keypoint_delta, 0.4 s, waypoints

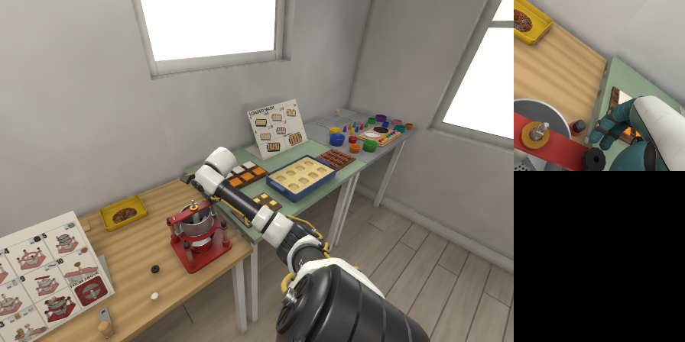R -168 530 617, 1 100 0, -53 0 85, 33, tips 15 23 124, 24 71 125, 6 71 125, -10 40 65, -21 39 59. Base. Camera 746, 0 56 83, 100 0 0

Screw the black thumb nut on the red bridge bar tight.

R502500502504499526488499470t500507500i500493500m500491500r500501501l500500501 B500500500
